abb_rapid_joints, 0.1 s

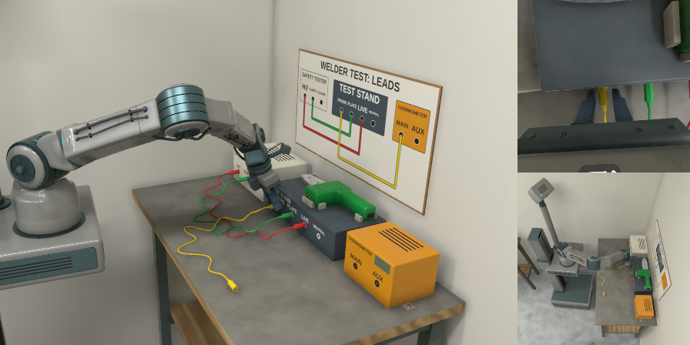R joints 40 66 65 101 92 -50 57, 661 25 848, 36 2 -93, 9 -100 1, 26. Torso joints 514. Base. Camera 114 -1236 1482, 34 87 -36, 93 -36 1
MoveAbsJ [40.1,65.7,64.8,101.3,91.5,-49.7,56.6], vmax, fine, tool0;
g_MoveTo 25.7;
Set_torso [513.5];
Set_base [0.0,0.0,0.0];

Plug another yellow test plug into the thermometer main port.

MoveAbsJ [40.5,65.0,65.3,101.8,92.2,-49.9,56.4], vmax, fine, tool0;
